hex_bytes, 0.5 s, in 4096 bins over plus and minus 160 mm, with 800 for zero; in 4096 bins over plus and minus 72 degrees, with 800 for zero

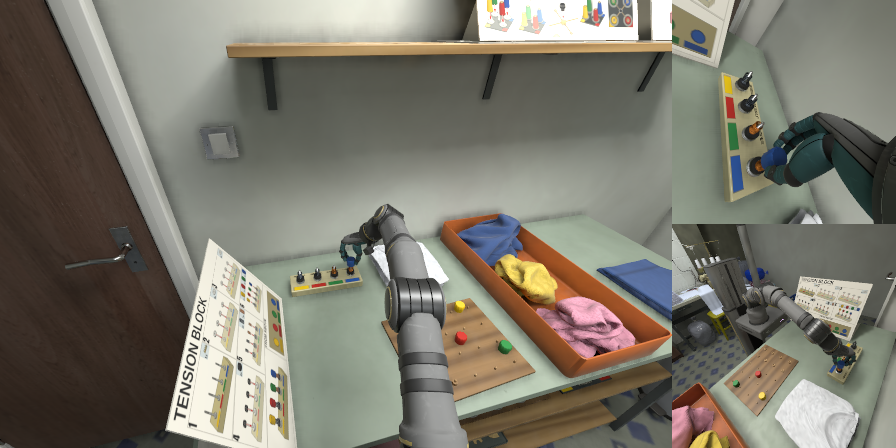R 47 589 678, 0 100 0, -79 0 61, 24, tips 12 20 105, 21 56 106, 5 56 106. Base. Camera 1483, 0 56 83, 100 0 0

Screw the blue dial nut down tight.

801800804805802BDEEE58168BC7CC7F37B97E87F47B57DD800800800
